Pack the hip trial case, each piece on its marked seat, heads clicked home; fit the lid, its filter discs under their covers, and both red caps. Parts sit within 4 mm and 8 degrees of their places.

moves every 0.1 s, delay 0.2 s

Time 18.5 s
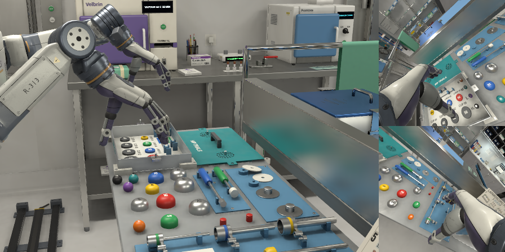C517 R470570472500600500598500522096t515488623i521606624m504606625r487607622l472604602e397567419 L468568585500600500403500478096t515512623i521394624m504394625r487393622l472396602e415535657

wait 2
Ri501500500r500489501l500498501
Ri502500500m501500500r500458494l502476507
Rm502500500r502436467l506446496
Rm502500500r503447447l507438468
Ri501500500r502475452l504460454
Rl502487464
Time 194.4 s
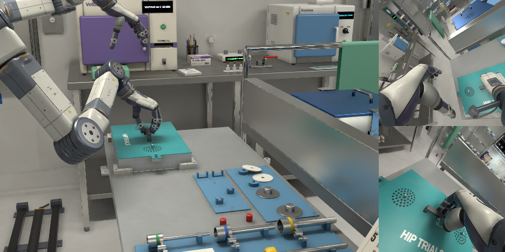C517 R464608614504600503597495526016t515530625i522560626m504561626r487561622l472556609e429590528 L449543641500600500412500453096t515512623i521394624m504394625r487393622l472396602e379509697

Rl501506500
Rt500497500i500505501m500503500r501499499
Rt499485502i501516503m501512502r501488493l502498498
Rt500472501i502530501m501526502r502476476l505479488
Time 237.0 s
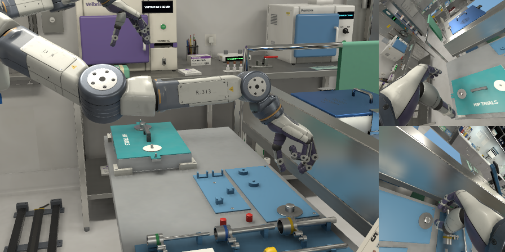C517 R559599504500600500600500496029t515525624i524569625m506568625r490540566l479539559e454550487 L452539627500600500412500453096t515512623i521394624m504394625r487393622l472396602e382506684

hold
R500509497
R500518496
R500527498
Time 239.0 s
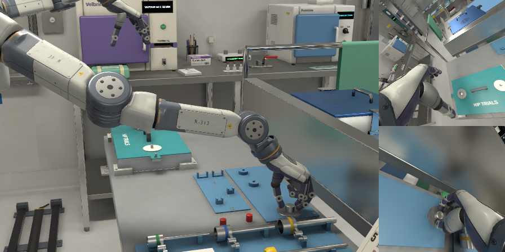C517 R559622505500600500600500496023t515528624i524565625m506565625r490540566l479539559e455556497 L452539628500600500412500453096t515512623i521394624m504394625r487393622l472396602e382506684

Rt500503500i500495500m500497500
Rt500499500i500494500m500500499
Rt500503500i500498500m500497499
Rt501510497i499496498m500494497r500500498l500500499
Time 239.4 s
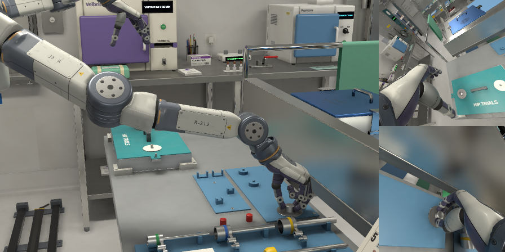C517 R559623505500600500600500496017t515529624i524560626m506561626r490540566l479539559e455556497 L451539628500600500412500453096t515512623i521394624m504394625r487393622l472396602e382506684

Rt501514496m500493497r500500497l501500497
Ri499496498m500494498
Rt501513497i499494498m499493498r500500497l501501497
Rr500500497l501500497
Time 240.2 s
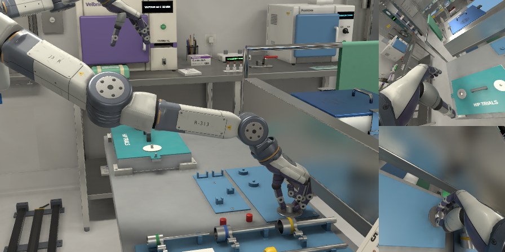C517 R559623504500600500600500496014t516531624i524559625m506560626r490540561l479539555e455556497 L451539628500600500412500453096t515512623i521394624m504394625r487393622l472396602e382506684

hold
R500498500
R500492500r500501498l500501499
R499484500
R494474505
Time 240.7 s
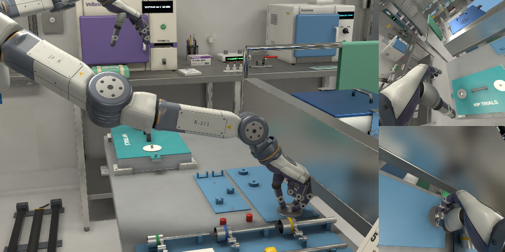C517 R559623504500600500600500496014t516530624i524558625m506560626r490541558l479540552e455556497 L452539628500600500412500453096t515512623i521394624m504394625r487393622l472396602e382506684

R484466515t500513496r500502499l500501499
R473467525500499500500t500514496i498494498
R465475533t501516495i498493498m500491497e482503469
R462485536500498500500t501517494i498492497m500491496r499501500e485503476
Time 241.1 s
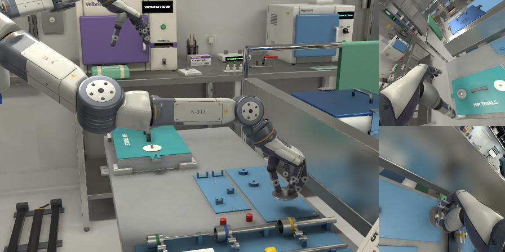C517 R554611508500600500600500496014t515530624i524558625m506560626r490542556l478541551e451556488 L452539628500600500412500453096t515512623i521394624m504394625r487393622l472396602e382506684

R460492538e487504483
R460496539501497501500
R460498539501497501500
R460499538500497501500
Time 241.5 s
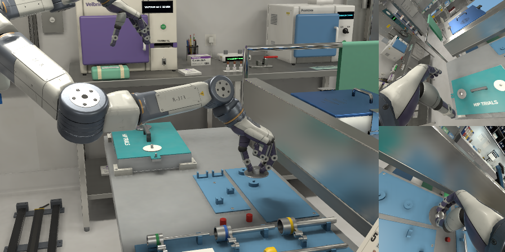C517 R538605523501600499600499499013t515531624i524558625m506560626r490543556l478542551e444558478 L452539628500600500412500453096t515512623i521394624m504394625r487393622l472396602e382506684

R459500539500497501500
R460500539500497501500
R460500540501497501500
R460501539500497501500
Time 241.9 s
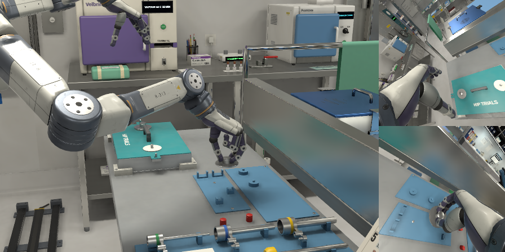C517 R521604539501600500600499503013t515531624i524558625m506560626r490543556l478542551e441561476 L451539628500600500412500453096t515512623i521394624m504394625r487393622l472396602e382506684

R460501539500497501500
R460500538500497500500e500512515
R460500538500497500500e500512517
R460500538500497501500e500514521
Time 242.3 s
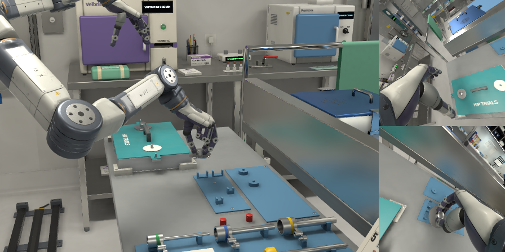C517 R504605556500600500600500507013t515531624i524558625m506560626r490543556l478542551e439567480 L452539628500600500412500453096t515512623i521394624m504394625r487393622l472396602e382506684

R461501538500498501500e499515525
R461501538500498500500e499516528
R460501539500498500500e498517530
R463502536500498500500e497516530
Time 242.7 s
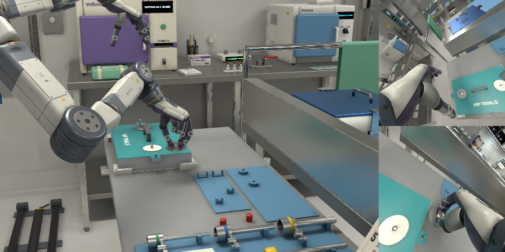C517 R487605571500600500599500510013t515531624i524558625m506560626r490543556l478542551e439573488 L452539628500600500412500453096t515512623i521394624m504394625r487393622l472396602e382505684

R469503530e496512527
R478503521500499501500
R488503511
R495503504
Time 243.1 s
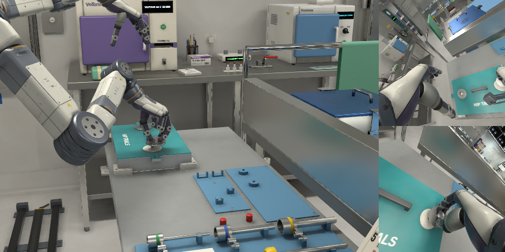C517 R472606585501600500599499513013t515531624i524558625m506560626r490543556l478542551e437579500 L451539628500600500412500453096t515512623i521394624m504394625r487393622l472396602e382505684

hold
hold
hold
R500502501
R501505501
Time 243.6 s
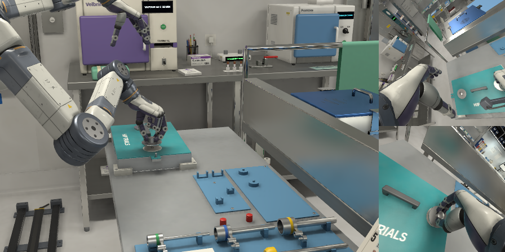C517 R470607587500600500599500513013t515531624i524558625m506560626r490543556l478542551e436581503 L452539628500600500412500453096t515512623i521394624m504394625r487393622l472396602e382505684

R500508501
R500509500
R500511500
R500512500
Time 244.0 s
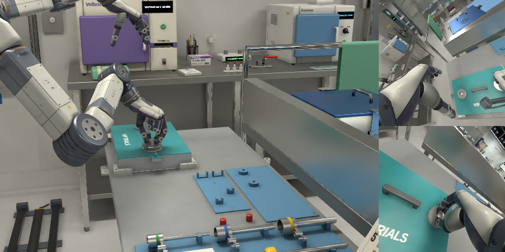C517 R470609587500600500599500513013t515531624i524558625m506560626r490543556l478542551e436581503 L452539628500600500412500453096t515512623i521394624m504394625r487393622l472396602e382505684

R500512500
R500515499
R500515499
R500513499
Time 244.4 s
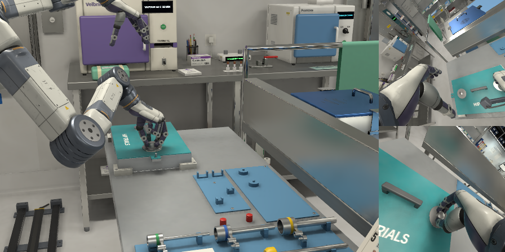C517 R470611588501600501599499513013t515530624i524557625m506559625r490543556l478542551e435582503 L451539628500600500412500453096t515512623i521394624m504394625r487393622l472396602e382505684

R500508499
R500501499
R500497499
R500495500
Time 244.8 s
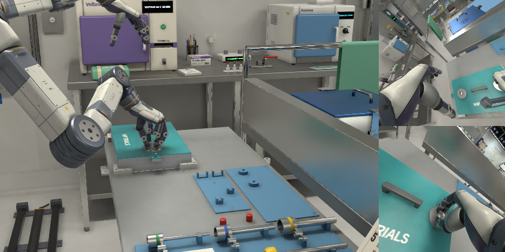C517 R470611587500600501599500513013t515531624i524557625m506560625r490543556l478542551e435582503 L451539628500600500412500453096t515512623i521394624m504394625r487393622l472396602e382506684

R499495500t501515496i499494498
Rt502516496i499493498m500491496
R500497500i498492498m500490496
Rt501517495i498492497
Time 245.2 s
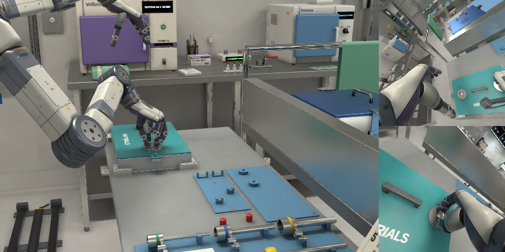C517 R470610587500600500599500513013t515531624i524558625m506560626r490543556l478542551e435582503 L452539628500600500412500453096t515512623i521394624m504394625r487393622l472396602e382506684

hold
R500500500
R500501500t501513497i499494498m499492497
R499502500t500504499i500498500m500497499
R499501500t500499500i500501500m500501500
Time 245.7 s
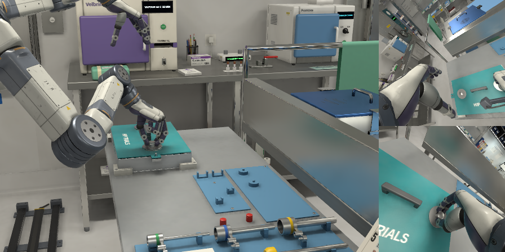C517 R470610587500600500599500513013t515531624i524558625m506560626r490543556l478542551e435582503 L452539628500600500412500453096t515512623i521394624m504394625r487393622l472396602e382505684

Rt500497500i500503500m500503500
Rt500495500i500505500m500505500
Rt500493500i500510500m500508499r500498503l500498504
Rt500497500i500508500r500499503l500499503
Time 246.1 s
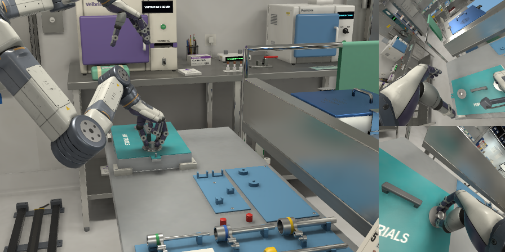C517 R470611587500600500599500513018t515528624i524560625m506563626r490543556l478542551e435582503 L452539628500600500412500453096t515512623i521394624m504394625r487393622l472396602e382505684

Ri500505500m500503499r500498506l501498506
R501498499t500502500i500501500r500499503
R502492497r500500502l500500503
R503487496r500500502l500500502
